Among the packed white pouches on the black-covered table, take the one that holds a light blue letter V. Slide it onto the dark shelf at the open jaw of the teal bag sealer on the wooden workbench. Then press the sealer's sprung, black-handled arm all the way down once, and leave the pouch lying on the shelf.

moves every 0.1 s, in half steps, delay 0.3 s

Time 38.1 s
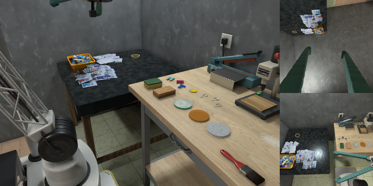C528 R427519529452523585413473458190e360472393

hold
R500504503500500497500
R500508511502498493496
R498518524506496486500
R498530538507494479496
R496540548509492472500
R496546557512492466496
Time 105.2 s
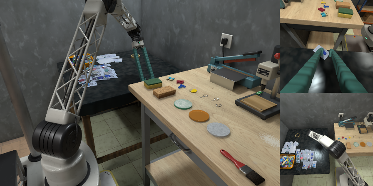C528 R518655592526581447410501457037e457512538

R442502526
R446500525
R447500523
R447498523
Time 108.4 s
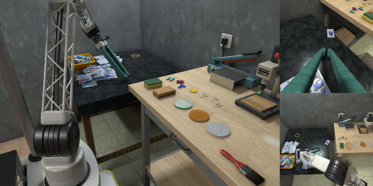C528 R475653613558580486478498402012e417494523

hold
hold
hold
R511500495500498500505
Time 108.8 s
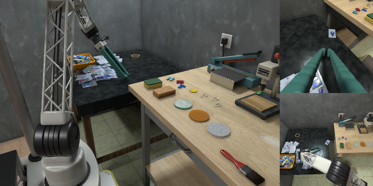C528 R475652613558581489482499402012e417492520

R528500489500498500520
R553498480
R573498474500498500537
R590498469
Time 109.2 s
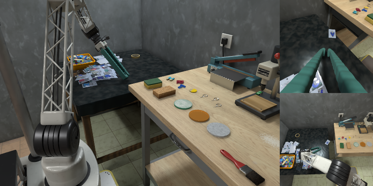C528 R476653612558581489483499402012e417492520

R594498465501498499540
R595498466501498499535
R595498466501498499540
R591500468501498499532
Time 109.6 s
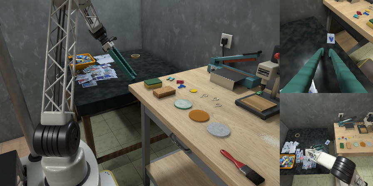C528 R492653606558581489484499401035e424490516

R583498468501498499528
R561498477
R540500487
R517500495
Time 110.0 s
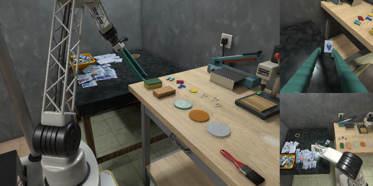C528 R511652599558581491485500401071e434486510

R506500497
hold
hold
R497508503500496500500
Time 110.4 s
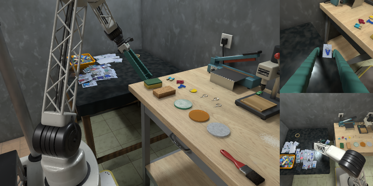C528 R519652597558581491485500401085e438485508

R497520506500494500500
R498524507500494500500
R498520510
R500510511500500500500
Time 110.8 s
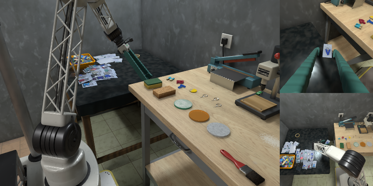C528 R518654597558581492487500401085e438485508

R503504514500504500500
R505500517501510499500
R508500520501516499500
R512500521500524500500
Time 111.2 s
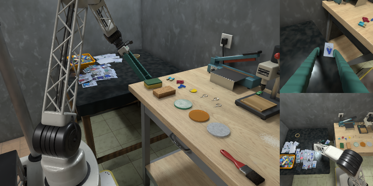C528 R518657599558581493488500401085e438487511

R517502526500528500500
R519502529500532500500
R521502530501534499500
R524504530501534499500
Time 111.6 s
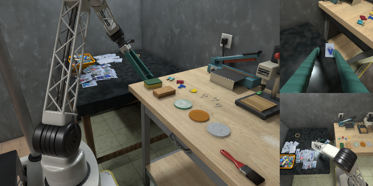C528 R520657604557581485475500403086e440492518

R525504529501534496500
R528504526501534496500
R529504525503534497500
R532506522503534497500
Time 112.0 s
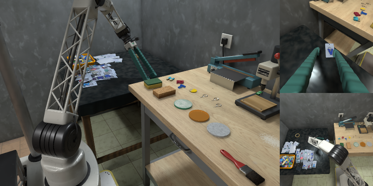C528 R524657610551581471452498412086e446503531

R534506520501532496500
R534506518501530496500
R531506515501528496500
R525506509501522496500
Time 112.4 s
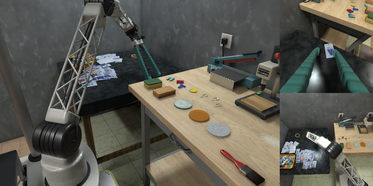C528 R530656615542581459432498427086e454516543

R515506505501514496500
R510504502
hold
hold
